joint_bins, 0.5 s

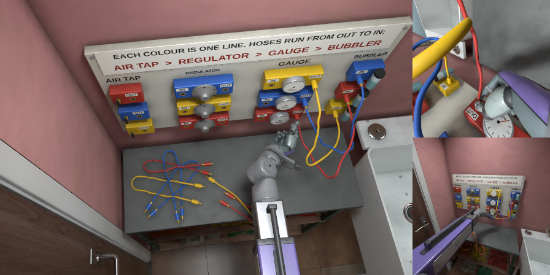R joints 10 83 80 120 41 53, 739 -270 234, 77 -61 18, -4 -34 -94, 0, tips 15 41 121, 17 58 122, 7 32 70, -8 29 64, -17 31 56. Torso joints 686. Base. Camera 327 128 1277, 38 -9 -92, -24 -97 0

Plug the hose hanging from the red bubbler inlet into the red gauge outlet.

128 128 130 128 128 128 36 125 98 137 123 158 137 127 132 140 128 129 137 127 129 137 128 128 128 128
